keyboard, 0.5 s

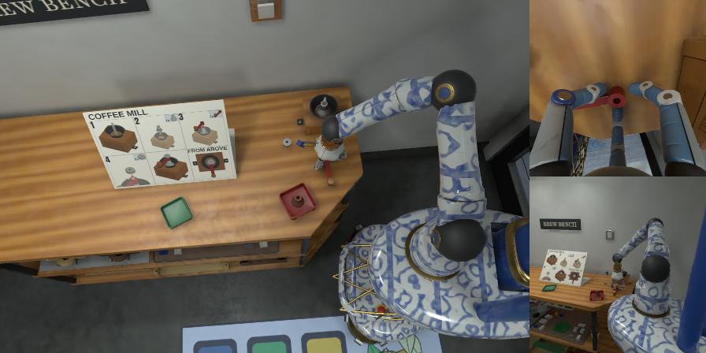R 131 1277 539, -1 100 8, 59 -7 81, 38, tips 0 -27 147, 23 14 147, -24 13 147. Base. Camera 1294, -6 94 35, 100 6 0

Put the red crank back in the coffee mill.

> a1 x11 thumb 0 5 0 index -5 -3 0 middle 5 -3 0
